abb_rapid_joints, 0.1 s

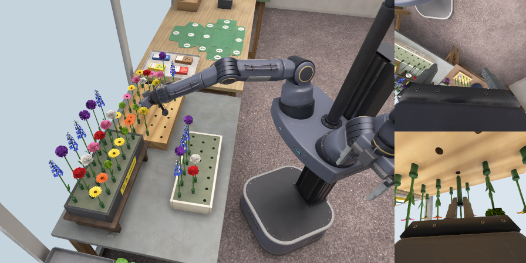R joints 3 78 -48 47 -27 22 74, 719 -517 880, 43 -63 -65, 82 57 0, 13. L joints -26 -22 -25 100 -29 88 -1, 301 370 1235, 19 0 -98, 0 100 0, 110. Torso joints 577. Base. Camera 865 609 1914, -25 -61 -75, -93 37 1
T_ROB_R: MoveAbsJ [3.1,78.3,-48.1,46.7,-26.7,22.4,73.8], vmax, fine, tool0;
T_ROB_R: g_MoveTo 13.2;
T_ROB_L: MoveAbsJ [-26.4,-21.6,-24.7,100.5,-29.0,88.4,-1.5], vmax, fine, tool0;
T_ROB_L: g_MoveTo 110.0;
Set_torso [577.0];
Set_base [0.0,0.0,0.0];

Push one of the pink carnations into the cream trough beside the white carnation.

T_ROB_R: MoveAbsJ [2.3,77.4,-48.7,48.4,-26.9,21.1,74.1], vmax, fine, tool0;
T_ROB_R: g_MoveTo 12.6;
Set_base [0.1,0.0,0.0];
